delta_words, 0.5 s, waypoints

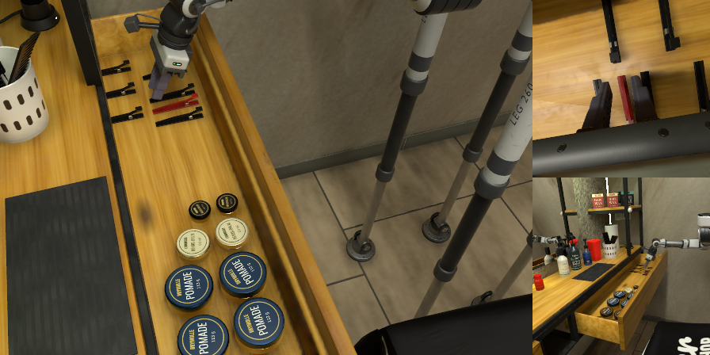R -223 763 883, -38 91 -13, -34 -1 94, 25. Camera 827, 1 77 64, 100 -2 0

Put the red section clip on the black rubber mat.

R left 9 down 50 near 6
